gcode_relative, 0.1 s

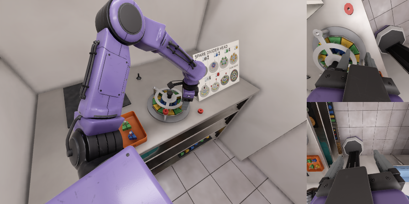R 388 -170 385, 0 0 -100, 0 -100 0, 94. L 503 311 119, 0 0 -100, -73 -68 0, 47. Base. Head 52 48. Camera 98 62 629, 41 53 -74, 79 -62 0

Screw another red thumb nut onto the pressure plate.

T2 G91 G1 X14.9 Y-5.2 Z-0.4 A-0.1 B0.0 C9.4 S46.5
